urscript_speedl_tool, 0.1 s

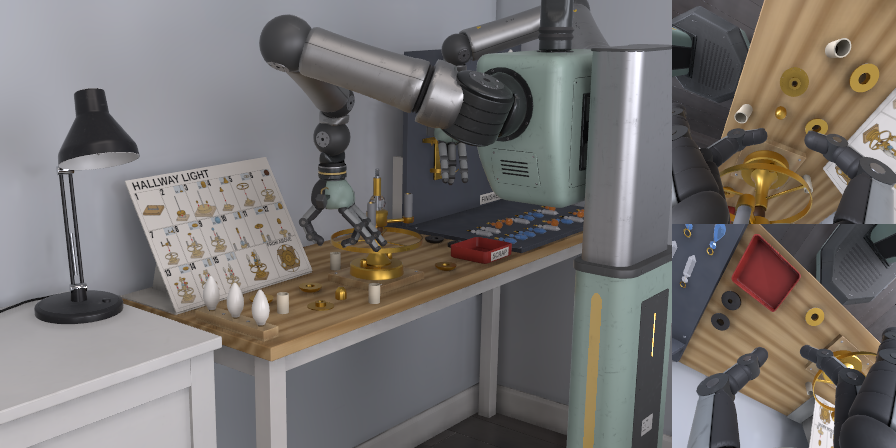R 277 416 2321, 0 100 1, 2 1 -100, 37, tips 0 -28 145, 23 103 129, 0 27 146, -23 102 129. L -7 504 1973, 1 100 2, -94 0 34, 39, tips 0 31 129, 23 -102 129, 0 -25 131, -23 -102 129. Base. Camera 630, 0 23 97, 100 0 0

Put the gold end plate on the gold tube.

speedl(in_tool([0.000, 0.000, 0.000, 0.00, 0.00, 0.00]), a=5) # right
rq_move(180) # right
set_thumb([0.000, 0.000, 0.000]) # right
set_index([0.000, 0.000, 0.000]) # right
set_middle([0.000, 0.000, 0.000]) # right
set_ring([0.000, 0.000, 0.000]) # right
speedl(in_tool([0.036, 0.008, 0.081, 0.00, 0.00, 0.12]), a=5) # left
rq_move(180) # left
set_thumb([0.000, 0.093, 0.040]) # left
set_index([0.000, 0.000, 0.000]) # left
set_middle([0.000, 0.021, -0.012]) # left
set_ring([0.000, 0.000, 0.000]) # left
set_base([0.000, 0.000, 0.00])
